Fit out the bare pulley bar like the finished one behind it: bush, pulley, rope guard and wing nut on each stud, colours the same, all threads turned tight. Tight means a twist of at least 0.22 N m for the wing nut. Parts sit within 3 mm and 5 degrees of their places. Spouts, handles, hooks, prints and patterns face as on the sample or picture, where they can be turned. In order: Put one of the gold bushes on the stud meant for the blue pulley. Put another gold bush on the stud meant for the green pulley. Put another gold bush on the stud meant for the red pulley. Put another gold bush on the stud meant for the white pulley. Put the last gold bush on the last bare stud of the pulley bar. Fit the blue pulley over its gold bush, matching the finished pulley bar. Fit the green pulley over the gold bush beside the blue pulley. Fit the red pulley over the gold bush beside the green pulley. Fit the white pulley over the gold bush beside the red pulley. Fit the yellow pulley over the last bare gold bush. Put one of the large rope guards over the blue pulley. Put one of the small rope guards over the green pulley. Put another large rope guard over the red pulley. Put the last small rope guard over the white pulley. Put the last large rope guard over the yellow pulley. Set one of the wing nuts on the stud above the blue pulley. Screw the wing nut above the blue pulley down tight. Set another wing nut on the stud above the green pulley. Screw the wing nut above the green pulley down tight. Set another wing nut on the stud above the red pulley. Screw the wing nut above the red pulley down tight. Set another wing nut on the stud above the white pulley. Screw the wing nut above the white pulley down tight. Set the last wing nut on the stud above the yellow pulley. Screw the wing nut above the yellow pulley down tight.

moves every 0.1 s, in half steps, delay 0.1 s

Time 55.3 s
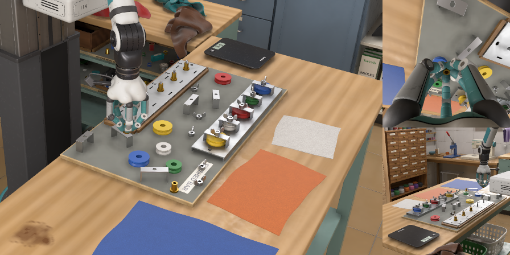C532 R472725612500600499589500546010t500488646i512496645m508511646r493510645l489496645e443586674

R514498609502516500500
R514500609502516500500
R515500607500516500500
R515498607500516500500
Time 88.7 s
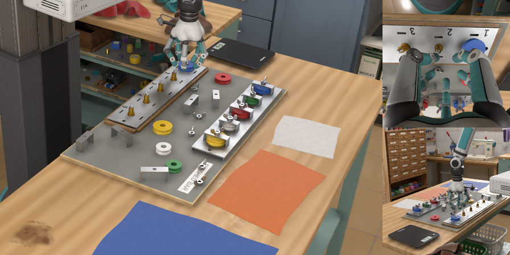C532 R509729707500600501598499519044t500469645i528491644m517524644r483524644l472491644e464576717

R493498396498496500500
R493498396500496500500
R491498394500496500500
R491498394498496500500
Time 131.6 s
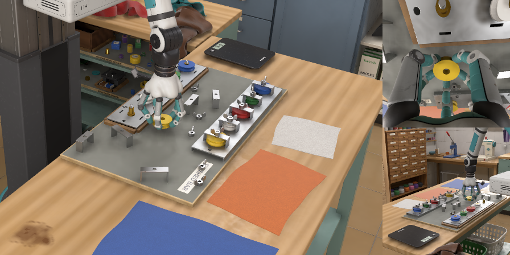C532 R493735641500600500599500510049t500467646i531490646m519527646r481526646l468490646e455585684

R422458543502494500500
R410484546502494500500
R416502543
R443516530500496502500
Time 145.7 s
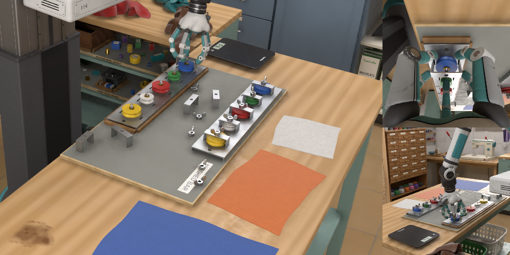C532 R512735735490597479517481403068t500458647i540487646m525535647r476534647l459487647e474582740

R498510498l511507497
R498508498
R496506500
hold
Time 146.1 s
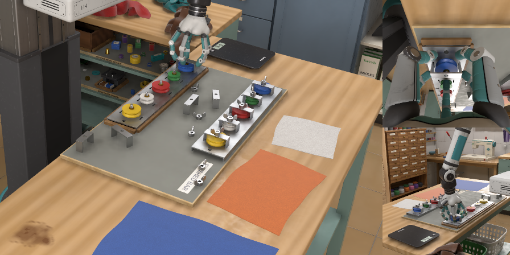C532 R512736735490597479517481403069t500458647i540487646m525535646r476534647l458488647e475584741

R498502500l512505496
R498502498500500500500m490490497l513505496
R498498500
Rl514504496
Rm490490497
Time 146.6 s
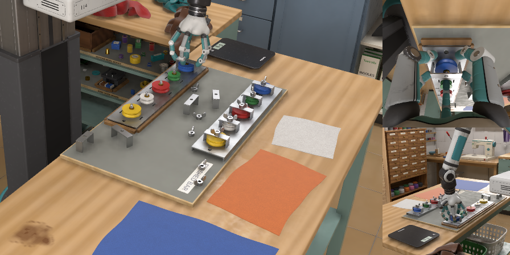C532 R513736735489597479517481403068t500458647i540487646m525535647r476534647l458487647e475584741

hold
Rm490489496
hold
R498498498
R496488498l514506497
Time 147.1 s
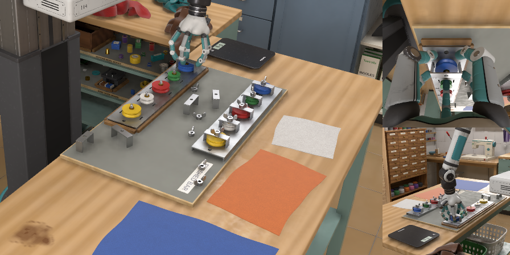C532 R513736735489597479517481403068t500458647i540487646m525535647r476534647l459486646e475584741

R496478500m490489496
R498480500
Rm489489496
Rl513508496
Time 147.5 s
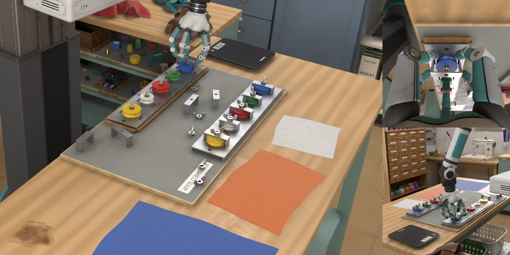C532 R512733735489597479517481403068t500458647i540487646m526534647r476534647l460485647e473582740

hold
Rl513509496
hold
R496498498m488489496
hold
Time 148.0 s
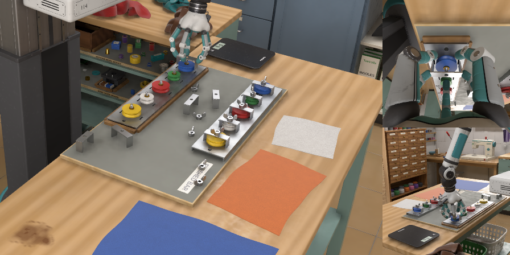C532 R512734734489597479517481403068t500458647i540487646m526534647r476534647l460486647e473582740

Rm487490496l513509495
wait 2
R498498498498498502500l513509495
R498500498494496503500
R498504500492498503500m487489496l513510495
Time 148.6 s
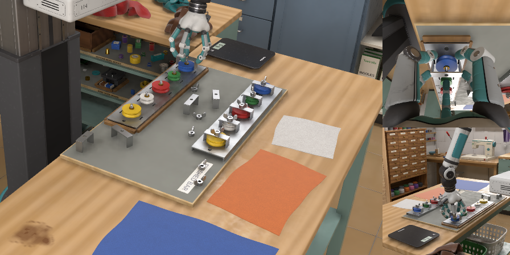C532 R512734734489597478518480404068t500458647i540487646m526534647r476534647l460486647e474582741

R498506500
R498508500m486489495
R496510498500498500500
R496510500
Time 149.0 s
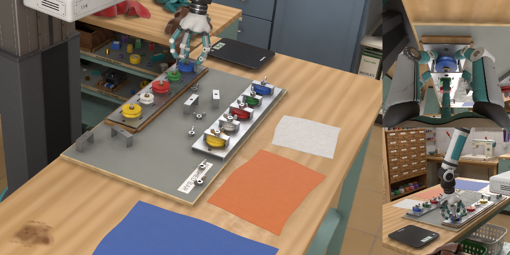C532 R512735734488596475519477404069t500458647i540487646m526535647r476534647l459488647e476584742

R498506500
R498502500
Rm485488494
Rl514508496
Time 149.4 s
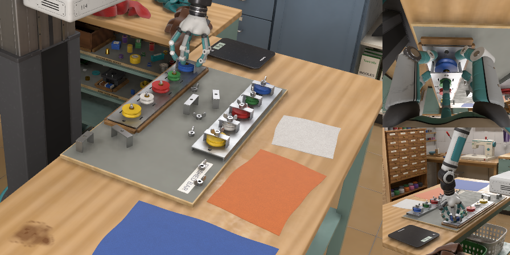C532 R512737734488596475519477405069t500458647i540487646m526535647r476534647l459488646e476585742

hold
R498492498
R498480498l514507496
R498478498m485488494
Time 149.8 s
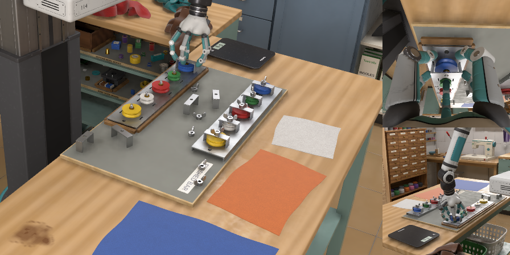C532 R512736734487596475519477405068t500458647i540487646m525535647r476534647l459487647e475584742

R496486500
Rl515508495
Rl515509495
hold
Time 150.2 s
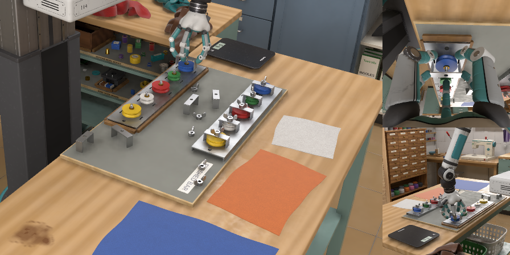C532 R512734734488596475519477405068t500458647i540487646m524535647r476534647l459486647e474583742

R498500498502500498500
R500500498504500498500
R500504500504500498500
R498506500l515510495
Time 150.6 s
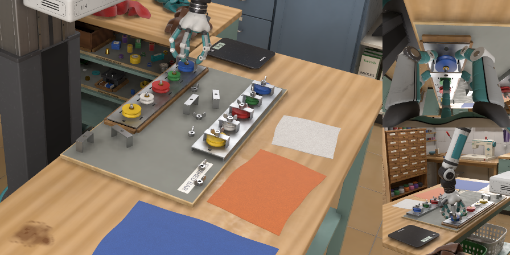C532 R513734734489597477519479404068t500458647i540487646m524535647r476534647l459486647e474583741

R496510500m486487494l516510495
R496510498
R498510498
hold
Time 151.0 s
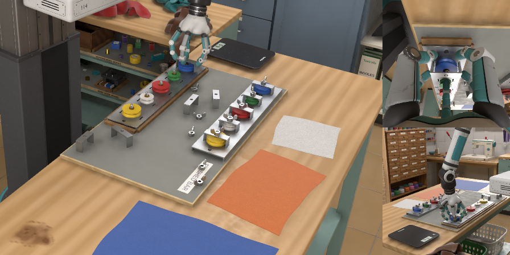C532 R512737734489597477519479404068t500458647i540487646m524535646r476534647l459486647e476584741

hold
Rm488487495l517511494
hold
R498498500l518511494
R498488500
R498478500
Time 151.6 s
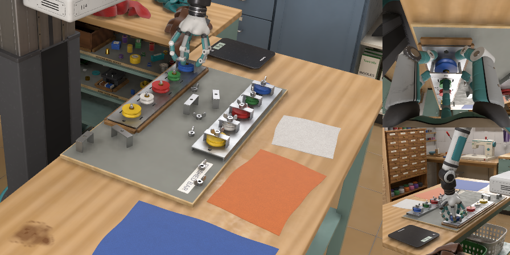C532 R513736734489597477519479404068t500458647i540487646m524534646r476534647l458486647e475584741

R496482500m487488495
Rl518511493
R498496498
hold
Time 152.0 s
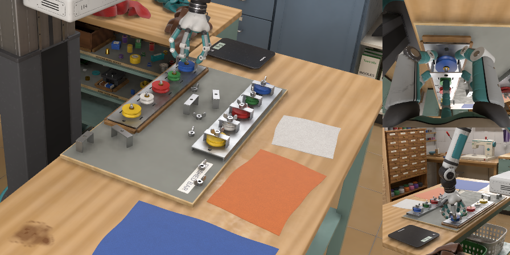C532 R512734734489597477519479404068t500458647i540487646m526534646r476534647l459487647e474582741

Rm486488495l518510493
hold
hold
R496500500498502498500m485488495
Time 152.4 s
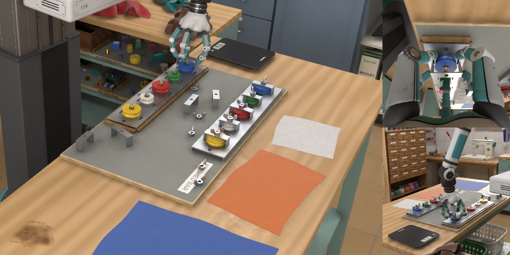C532 R513734734489597477519479404068t500458647i540487646m526534647r476534647l460487646e474582741

R496504502496504498500l518510494
R496506502
R496508500m484488494
R496510498
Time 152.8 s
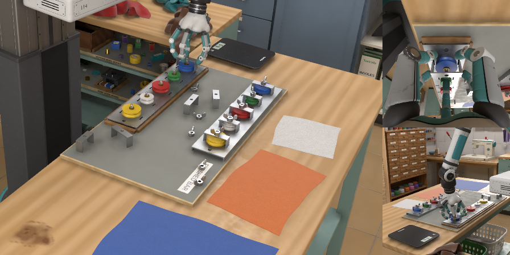C532 R512735735489596475517477404069t500458647i540487646m526534647r476534647l460487646e475583742

R496510498
R498506500
R498502500m484487494
hold
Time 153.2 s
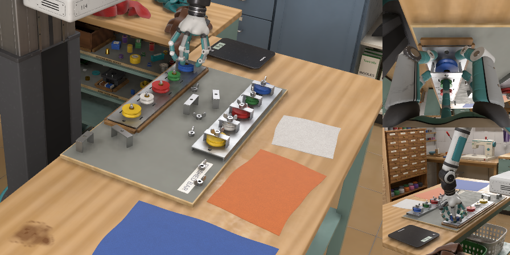C532 R512737734489596475517477404069t500458647i540487646m526535647r476534647l460487646e476585742

hold
R498500500m484487493
Rt500498500i502500500m484488493r499502500l516509494
R498500500t500495500i505498500m487491494r497505500l512508495
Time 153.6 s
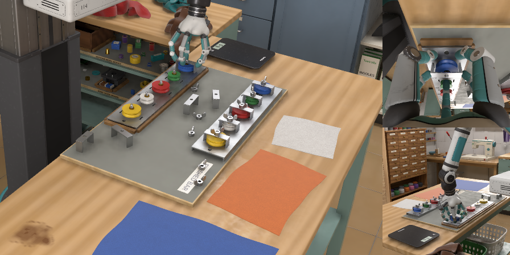C532 R512738735489596475517477404069t500458647i540487646m525535647r476534647l460487646e476585742

Rt500491500i508497500m490495495r495507500l508507496
Rm491496496r495506500l506506497
Rm492496497l505506497
Rm494496498l504505498
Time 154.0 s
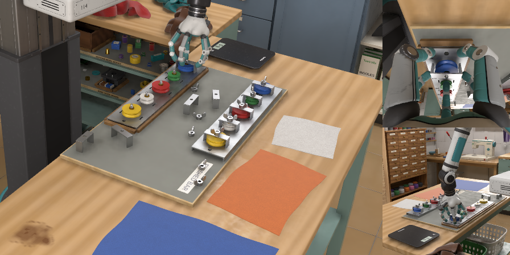C532 R512738735489596475517477404080t500450647i547485646m524537645r471540647l458488646e476585742

Rm495497498l504504498
Rm496497499l503503499
Rm497498499l502502499
Rm498499500l501501500
Rm499499500l499500500
Rm501500500
Rm501500500l498499500
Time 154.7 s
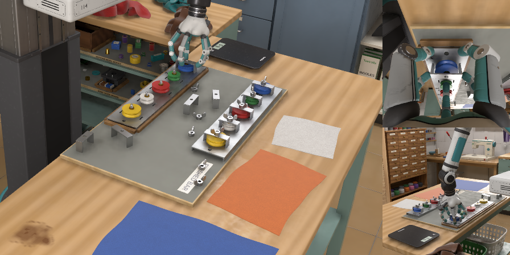C532 R512738735489596475517477404082t500449647i548484646m525538645r470541647l456488645e476585742

Rt500499500i501500500m502502501r500501500l497498501
Rt500497500i503499500m504504501r498502500l494496501
Rm505505501
Rl495497500
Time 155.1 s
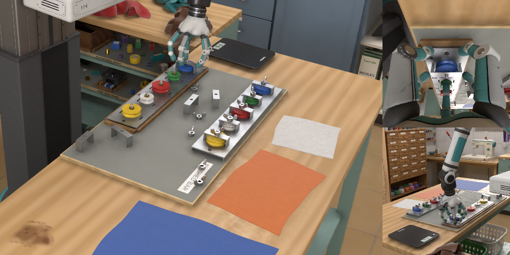C532 R512738735489596475517477404088t500447647i550484646m529541646r469542647l452485646e476585742

Rm503502500
Rr500501500
hold
hold
R498484498
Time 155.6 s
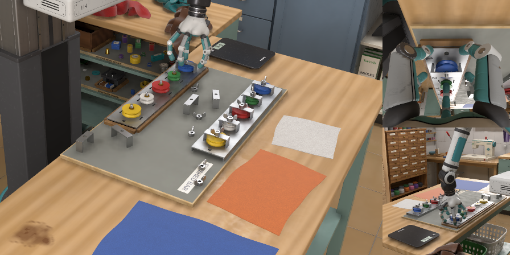C532 R512738735489596475517477404091t500446647i551483646m531543646r469543646l449483646e476585742

R498466496500502500500t500502500i499501500m499499500r501499500l502501500
R504450485500512498500t500505500i495502500m497496500r503496500l505502500
R511444467502522498500t500509500i492503500m495493500r505493500l508503500
R526458439504536500500t500511500i490503500m493491500r506491500l510503500
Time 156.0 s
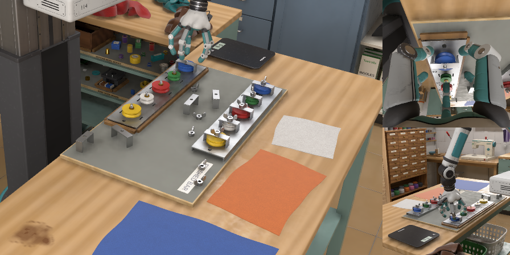C532 R514729731488596476509477403083t500451647i547485646m529540646r471540647l452485646e471579739

R537478416504548500500t500503500i496501500m497497500r503496500l504501500
R544492405504554498500t500512497i483505496m490486496r510486496l517505496
R542496403504554496500t500502500i499500500m499499500r501499500l501500500
R540498403504554496500t500503501i498501501m499498501r501499501l502501501
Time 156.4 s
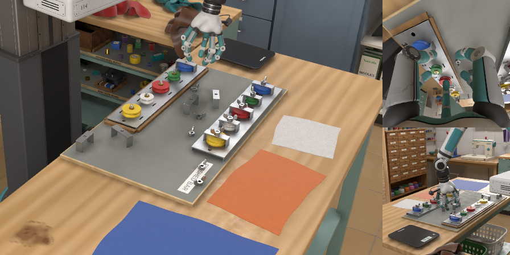C532 R523726713482597486472481406059t500461645i535488645m521530645r478530645l465488645e474582726

R540498405504554496500t500506499i493503499m495493499r505493499l507503499
R540498405502554496500t500500501i501500501m501501501r499501501l500500501
R540502405501552494500t500499500
R537510412501548494500t500496501
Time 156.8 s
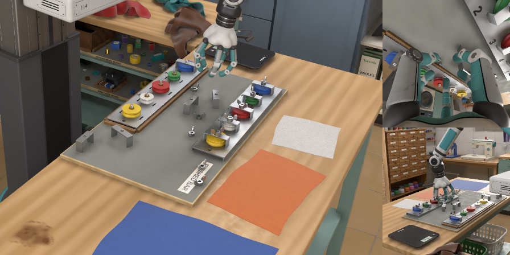C532 R532726692481598496437485424059t500462647i536489646m522530646r478530646l464488646e478588713

R530518424500544496500
R517524454500532496500
R508526481500520496500l499500500
R502516496
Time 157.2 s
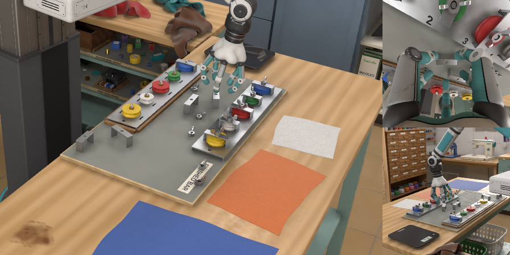C532 R537731682483599501420487442064t500460647i538488647m523532647r476533647l462488647e481595706

hold
hold
R496498498
hold
hold
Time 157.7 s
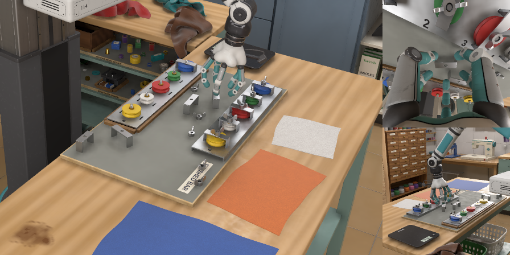C532 R537732681484599500419487442064t500460647i538488647m523532647r476533647l462488647e482595706

R498514502499498494500
R498528502499498488500
R496534502501498490500
R496528500
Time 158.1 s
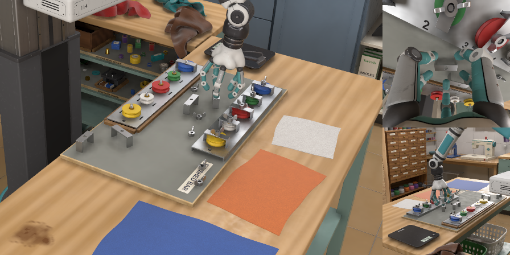C532 R537736682489599500419491442064t500460647i538488647m524532647r476533647l462488647e482596705

R496516498
hold
R498498500
Rt500502500i498500500m499498500r502498500l502500500
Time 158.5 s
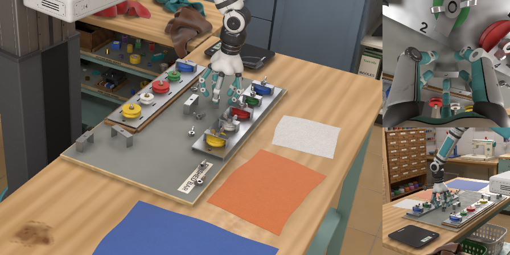C532 R537739682489599500420492441064t500460647i538488647m524532647r476533647l462488647e483598705

Rt500505500i495501500m497496500r503496500l505501500
hold
Rt500503499i495502499m497496499r503496499l505502499
Rt500503499i495502498m496495498r504495498l506502498
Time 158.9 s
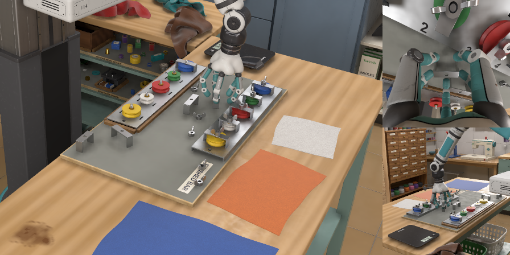C532 R537739682489599500420492441056t500465647i534489647m522530647r479529647l465488647e483598705

Rt500501500i499500500m499498500r501499500l502501500
Rt500500501m498498500
Rl502502500
Rr499501500
R496496498m497498499l503503499
